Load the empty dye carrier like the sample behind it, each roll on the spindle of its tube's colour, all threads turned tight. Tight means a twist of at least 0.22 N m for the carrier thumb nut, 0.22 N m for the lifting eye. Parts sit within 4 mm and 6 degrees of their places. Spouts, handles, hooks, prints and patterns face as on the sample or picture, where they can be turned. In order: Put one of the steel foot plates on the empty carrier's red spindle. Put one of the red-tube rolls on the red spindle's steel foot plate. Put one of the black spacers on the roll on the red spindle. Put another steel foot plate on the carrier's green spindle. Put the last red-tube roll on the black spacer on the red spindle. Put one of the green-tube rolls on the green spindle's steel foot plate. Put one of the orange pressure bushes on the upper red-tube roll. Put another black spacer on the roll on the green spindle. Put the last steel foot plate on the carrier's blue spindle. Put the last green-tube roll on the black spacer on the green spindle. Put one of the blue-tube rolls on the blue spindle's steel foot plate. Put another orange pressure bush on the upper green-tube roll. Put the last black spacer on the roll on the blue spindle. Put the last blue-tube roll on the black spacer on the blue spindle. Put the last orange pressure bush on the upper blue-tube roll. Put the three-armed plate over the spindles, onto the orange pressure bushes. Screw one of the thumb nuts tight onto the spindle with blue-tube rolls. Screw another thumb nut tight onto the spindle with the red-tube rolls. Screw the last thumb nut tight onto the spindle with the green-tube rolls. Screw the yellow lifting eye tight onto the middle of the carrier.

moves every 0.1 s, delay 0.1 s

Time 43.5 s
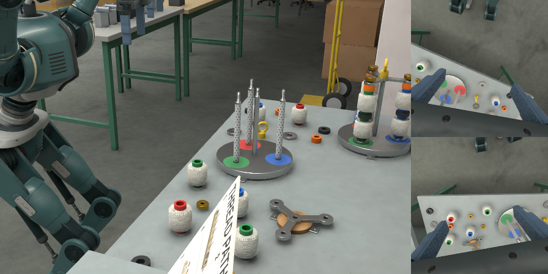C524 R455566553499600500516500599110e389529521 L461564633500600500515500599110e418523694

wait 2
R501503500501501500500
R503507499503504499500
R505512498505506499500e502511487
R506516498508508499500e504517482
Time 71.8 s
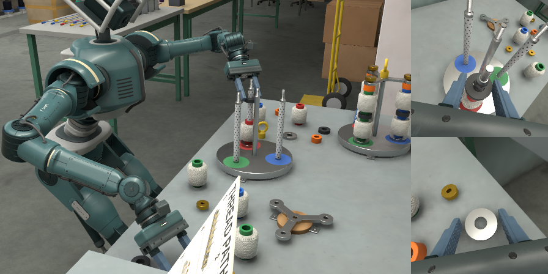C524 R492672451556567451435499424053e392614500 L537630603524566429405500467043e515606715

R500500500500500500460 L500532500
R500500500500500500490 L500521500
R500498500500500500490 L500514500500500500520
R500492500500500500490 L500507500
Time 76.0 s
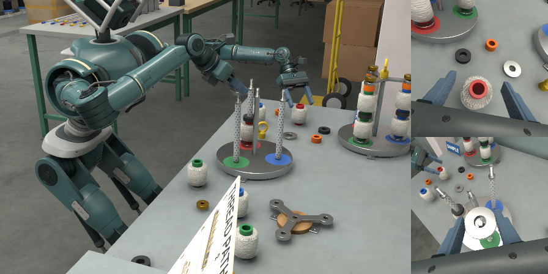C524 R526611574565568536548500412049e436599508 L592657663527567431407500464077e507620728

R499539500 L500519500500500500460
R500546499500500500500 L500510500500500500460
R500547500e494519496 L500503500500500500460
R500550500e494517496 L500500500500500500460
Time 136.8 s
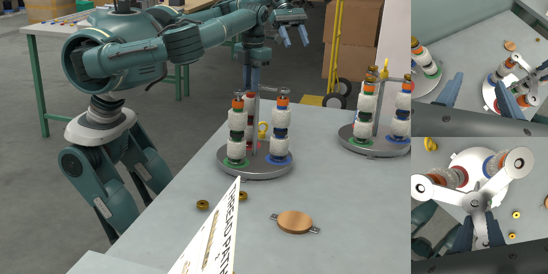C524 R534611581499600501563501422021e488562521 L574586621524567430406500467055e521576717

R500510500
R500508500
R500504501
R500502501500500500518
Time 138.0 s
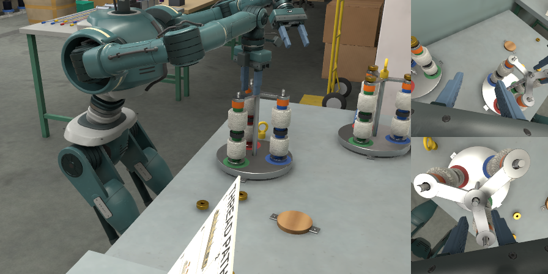C524 R534609580499600500565501424039e488561521 L574586621524567430406500467055e521576717

R486483476500484500500
R479497464500481500500
R477510458500480500500
R477519458500479500500
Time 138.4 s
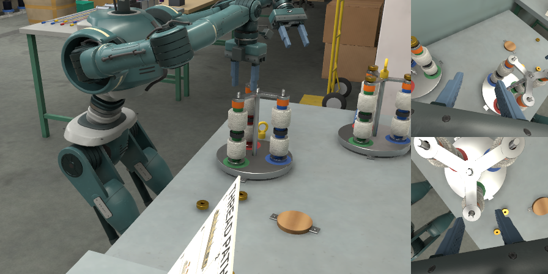C524 R526607566500600501583500445052e479562508 L574586620524567430406500467055e521576717

R478526461500479500500e471516467
R479529464499479500500
R479532464499479501500
R480532465500480501500
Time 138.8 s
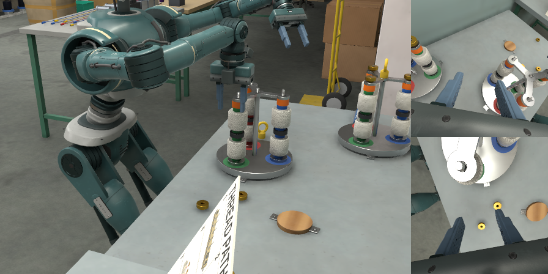C524 R516619550500600500597500474052e466571494 L574586621524567430406500467055e521576717

R481533465500480500500
R480533465500479500500
R480532465500479500500
R480532465500479500500
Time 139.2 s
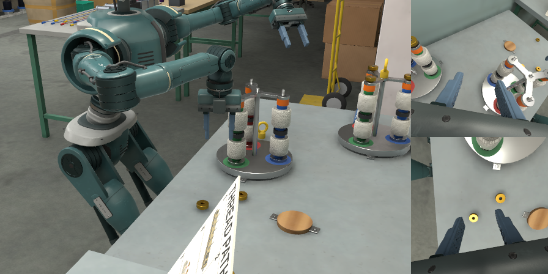C524 R507634534500600501600500505052e450579485 L574586621524567430406500467055e521576717

R481533466500479500500
R482536468499479500500e468510492
R487540476499480500500e477510495
R491541485500480500500e487512498
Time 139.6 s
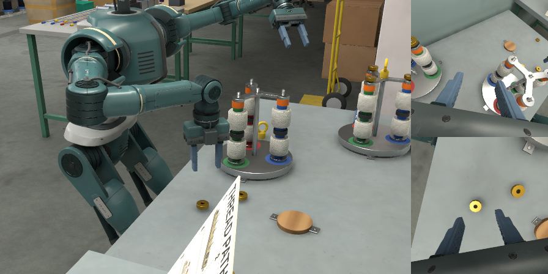C524 R500647522500600500595500532052e438584482 L574586620524567430406500467055e521576717

R495534492500482500500e496509500
R499521497500486500500e500505500
R500510499
R500503500500498500500
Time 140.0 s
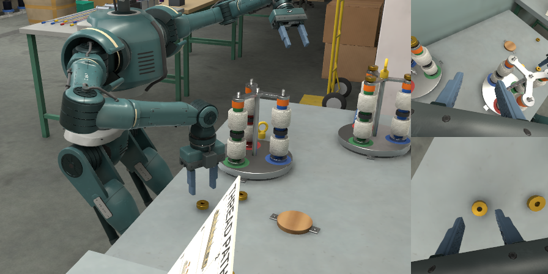C524 R499660519499600501584500554052e435588482 L574586621524567430406500467055e521576717

hold
hold
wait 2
R500505500
R500512500499500500500
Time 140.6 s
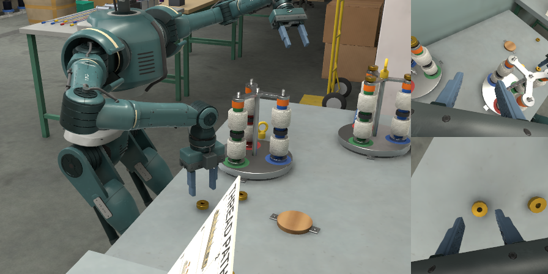C524 R499661519500600501584500554052e435588482 L574586621524567430406500467055e521576717

R500521500
R501525500
R500522500
R500514500
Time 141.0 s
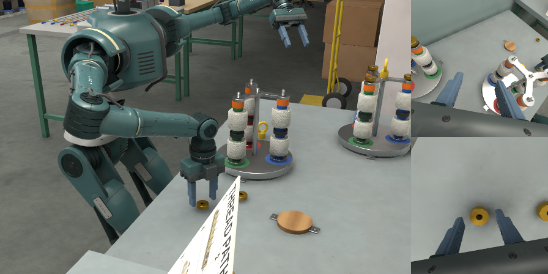C524 R499670519499600500584501554052e437592482 L574586620524567430406500467055e521576717

R500506499
R500502500
hold
R500500500500500500460
R500500500500500500460
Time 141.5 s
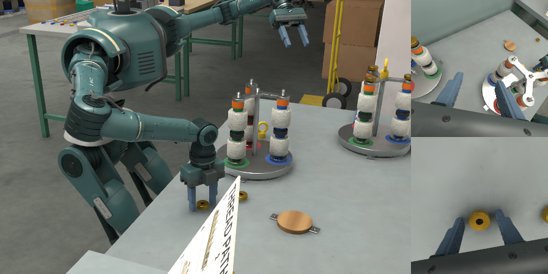C524 R499672519499600500584501554052e438592482 L574586621524567430406500467055e521576717

R500501500500500500460
R500501500500500500460
hold
hold
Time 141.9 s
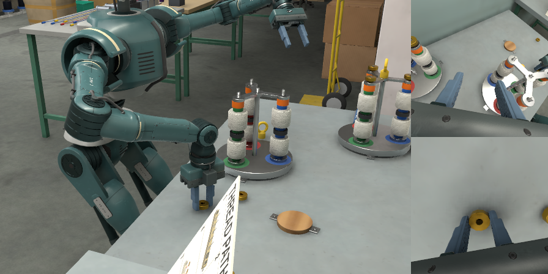C524 R499672519499600500584500554032e438592482 L574586621524567430406500467055e521576717

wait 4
R500499500
R500492500
R501482501500499500500
R506469506500495500500
R512459511500490500500
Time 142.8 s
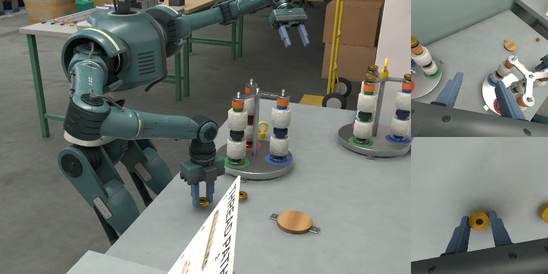C524 R499667519499600500583501555032e438590482 L574586620524567430406500467055e521576717

R520458520500485500500
R526463527500483500500
R529465529500482501500e539485512
R529465529500481501500e539483515 Le499498501
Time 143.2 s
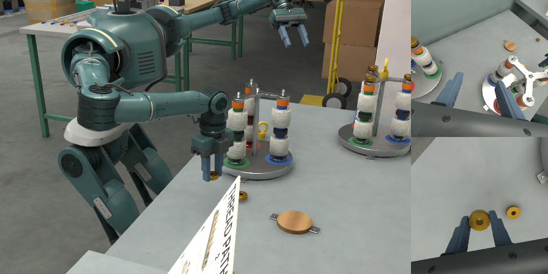C524 R507652527500600500571500570032e446586484 L574586620524567430406500467055e521576717

R529466529500481500500e538484518
R529466530500481499500
R529466530500481499500
R529466529500482500500
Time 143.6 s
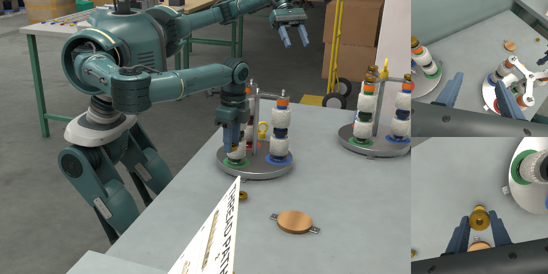C524 R521635542499600500545501589032e466578494 L574586621524567430406500467055e521575717

R529466529500482500500
R529465530500481500500
R529466530500481500500
R529466529500481500500
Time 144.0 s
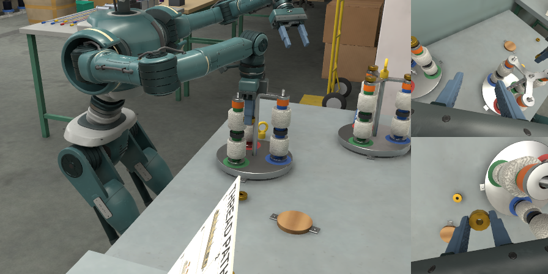C524 R534619555499600500518501598032e480571507 L574586620524567430406500467055e521575717

R530469530500481500500
R532473532500482499500
R534480534500482499500
R533488533500482499500
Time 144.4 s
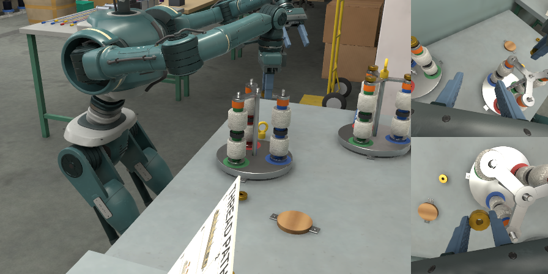C524 R548607568499600500489500599032e491565526 L574586620524567430406500467055e521575717

R526496526500484499500
R518500517500487499500
R509502507500493499500
hold
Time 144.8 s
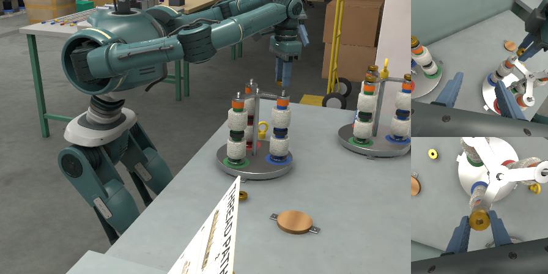C524 R557605578499600499469500595032e496564538 L574586621524567430406500467055e521575717

hold
hold
R500504499
R500508499501500501500
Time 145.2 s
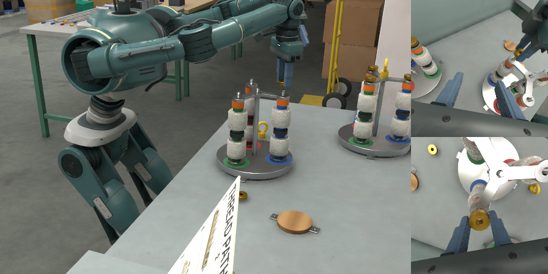C524 R558605578500600500467500595032e496565539 L574586620524567430406500467055e521575717

R500511499
R500511500
R500509500
R500507499
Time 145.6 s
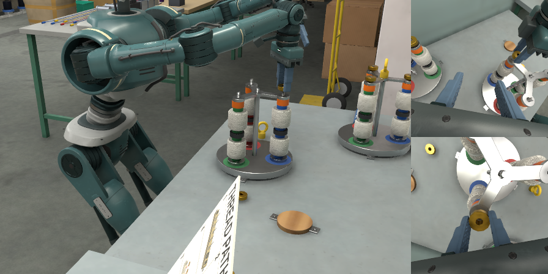C524 R558610578499600500467499594031e496567538 L574586621524567430406500467055e521575717

R500504499
R500503499500503500500
R500503499500514500500
R500503499499528500500
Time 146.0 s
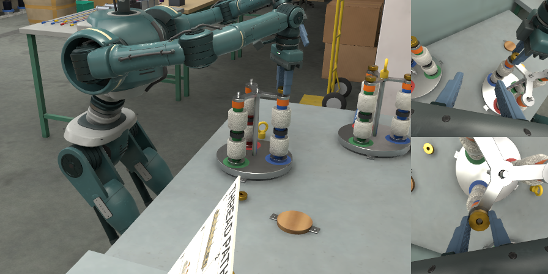C524 R558611578499600501471499596031e496568537 L574586621524567430406500467055e521575717

R500503499499541500500
R500503499500549500500
R500503499500553500500
R500503499500554501500
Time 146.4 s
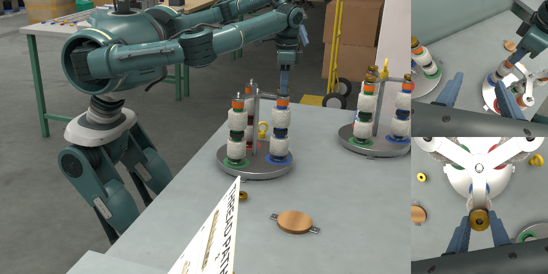C524 R558611578500600501533499594031e496567537 L574586621524567430406500467055e521576717

R500503499499554501500e499494501
R500503499499554500500
R500503499499554500500
R500503499500554500500
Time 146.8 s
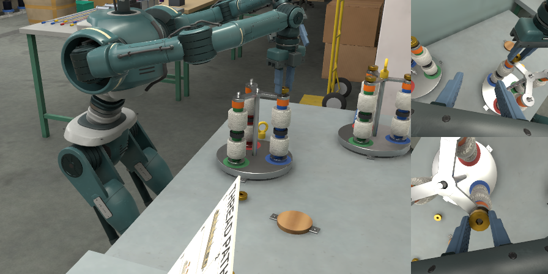C524 R558611579500600501591500542031e496565537 L574586621524567430406500467055e521575717

R500503499499554501500
R500503499499554501500
R500503499499554501500
R500503499500554500500
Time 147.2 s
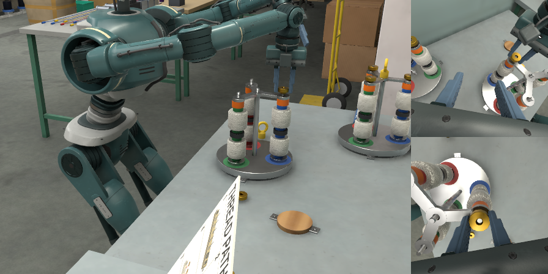C524 R558611579499600501593501464031e495564537 L574586621524567430406500467055e521575717

R500503499499554500500
R500503499499554501500
R500502499500554501500
R500503499500553501500
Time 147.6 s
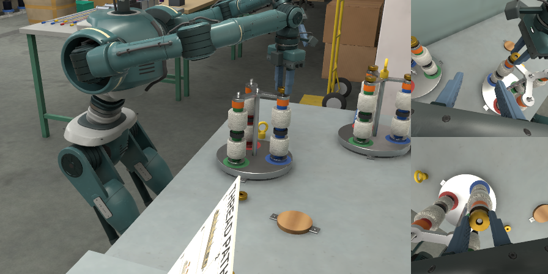C524 R558611579500600500538500407031e495563537 L574586621524567430406500467055e521575717

R500503499500554501500
R500503500500554501500
R500503499499554501500
R500503499499553501500
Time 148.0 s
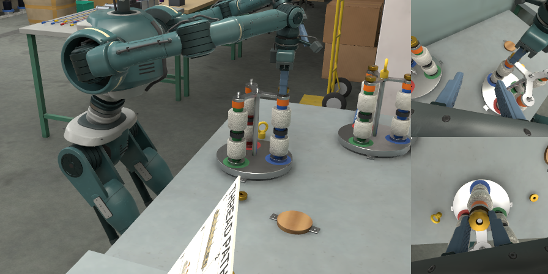C524 R558611579500600501460500408031e495561538 L574586621524567430406500467055e521575717

R500503499500554501500
R500503499500554501500
R500503499500554501500
R500503499500554500500
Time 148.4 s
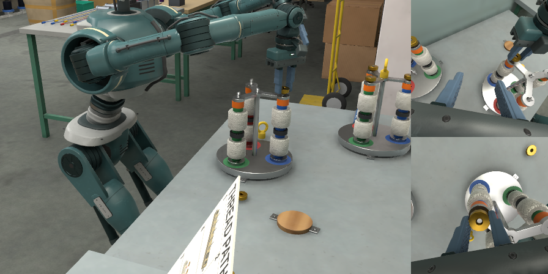C524 R558611578499600500406499465031e494560539 L574586621524567430406500467055e521575717

R500503499500554500500
R500503499500552501500
R500503499500546501500
R500503499500537500500
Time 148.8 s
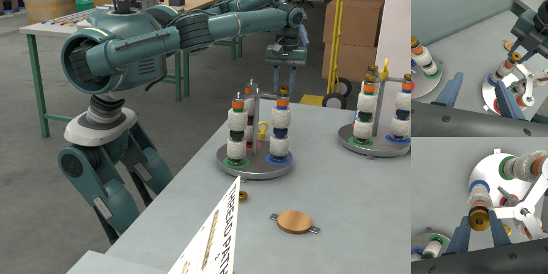C524 R558611578499600500409499540031e494558539 L574586621524567430406500467055e521575717

R500503499500521500500
hold
hold
R500503499500487500512
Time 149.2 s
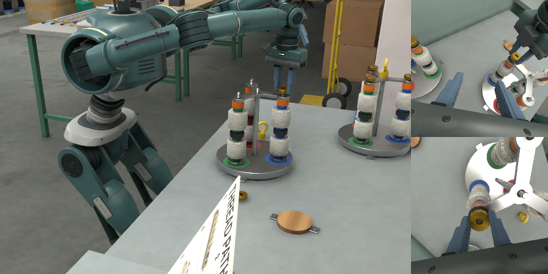C524 R558611578500600501422499562031e494557539 L574586621524567430406500467055e521575717

R500503499500472500500
R500502499500459500500
R500500500500451500500
R500499501500448500500
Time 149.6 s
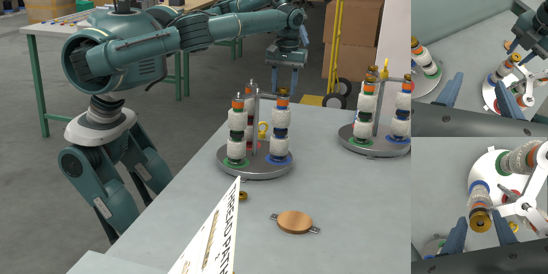C524 R558612578499600501402499520043e494559538 L574586620524567430406500467055e521575717

R500500500500448500500
R500500500500448499500
R500500500500448499500
R500500500500448500500
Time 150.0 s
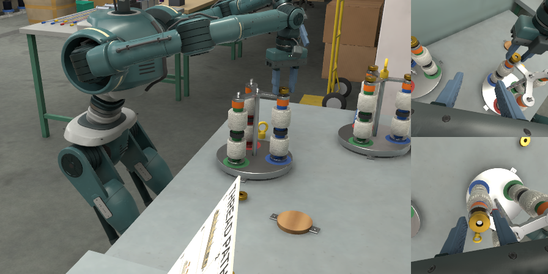C524 R558612578499600500417500445043e495561538 L574586620524567430406500467055e521575717

R500500500500448500500
R500500500500447500500e500500500
R500500500500448500500
R500500500500448500500
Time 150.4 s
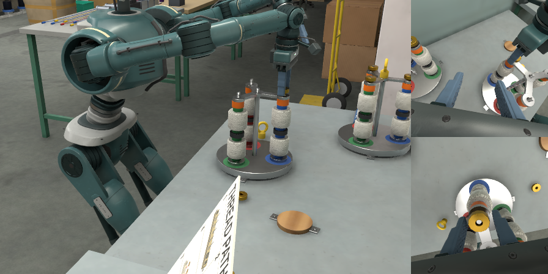C524 R558611578499600500481500402043e495562538 L574586620524567430406500467055e521575717

R500500500500448500500
R500500500501447500500
R500500500501448500500
R500500500500448499500
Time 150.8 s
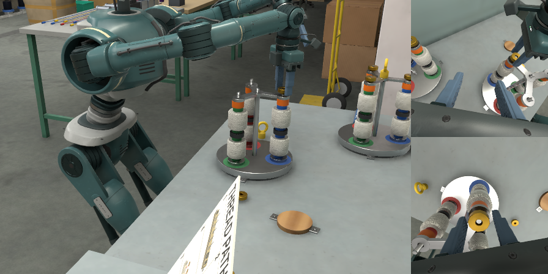C524 R558611578499600500556501417043e495564538 L574586621524567430406500467055e521575717

R500500500500448499500
R500500500500448500500
R500500500500448500500
R500500500500447500500
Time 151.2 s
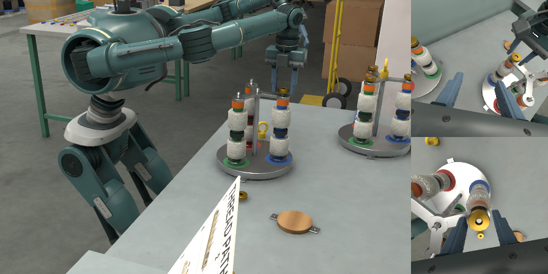C524 R558611578499600500598501481043e496565537 L574586620524567430406500467055e521575717

R500500500500448500500
R500500500500447500500
R500500500500447500500
R500500500500448500500
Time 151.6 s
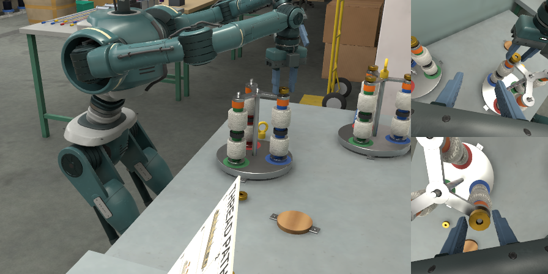C524 R558611578499600500582500557043e496566537 L574586621524567430406500467055e521575717

R500500500500448500500
R500500500500448500500
R500499500500449500500
R500499500500456500500
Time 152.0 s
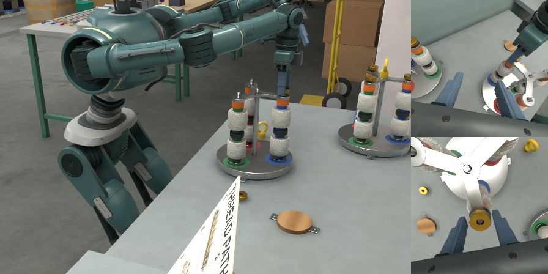C524 R558611578499600500518500598043e496567537 L574586621524567430406500467055e521575717

R500500500500468500460
R500501500500494500460
R500501500500521500463
R500500499500540500500
